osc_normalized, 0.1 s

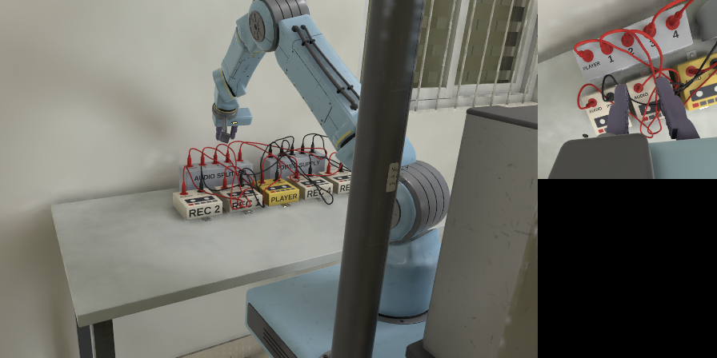R 753 5 195, 51 -10 -85, -16 -99 2, 30. Base. Camera -409 529 519, 81 -48 -33, -50 -87 5

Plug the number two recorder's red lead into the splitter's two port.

[-0.138, 0.006, 0.090, 0.013, 0.087, 0.034, 0.15, 0.000, 0.000, 0.000]
